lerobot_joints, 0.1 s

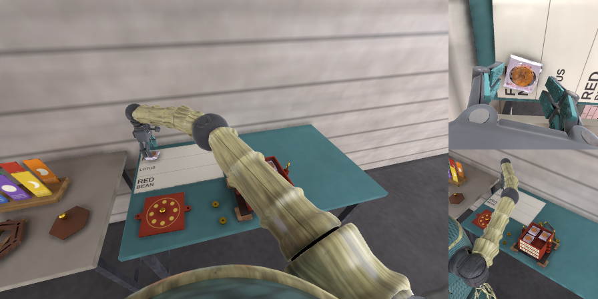R joints 92 -16 64 34 113 78 -34, 909 270 63, 0 -1 -100, -99 16 0, 78. Torso joints 618. Base. Head -10 41. Camera 133 -15 694, 74 -13 -66, -17 -98 0
{"j1.pos": 92.1, "j2.pos": -15.7, "j3.pos": 64.1, "j4.pos": 34.4, "j5.pos": 113.1, "j6.pos": 77.6, "j7.pos": -33.6, "grip.pos": 69, "t1.pos": 617.8, "forward.pos": 0.0, "left.pos": 0.0, "turn_left.pos": 0.0, "pan.pos": -10.0, "tilt.pos": 41.3}

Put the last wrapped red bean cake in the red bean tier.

{"j1.pos": 90.9, "j2.pos": -16.0, "j3.pos": 63.8, "j4.pos": 33.3, "j5.pos": 112.7, "j6.pos": 77.1, "j7.pos": -34.1, "grip.pos": 69, "t1.pos": 617.7, "forward.pos": 0.0, "left.pos": 0.0, "turn_left.pos": 0.0, "pan.pos": -9.8, "tilt.pos": 41.3}
